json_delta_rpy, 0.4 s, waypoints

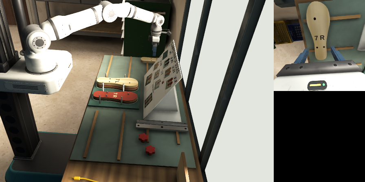R 667 442 95, 0 -1 -100, 2 -100 1, 79. Base. Camera 578 -1077 811, -1 82 -57, 100 5 6

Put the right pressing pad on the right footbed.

{"arm": {"position": {"x": 3.3, "y": -4.2, "z": -55.7}, "rotation": {"roll": -0.1, "pitch": -0.3, "yaw": -0.5}}}
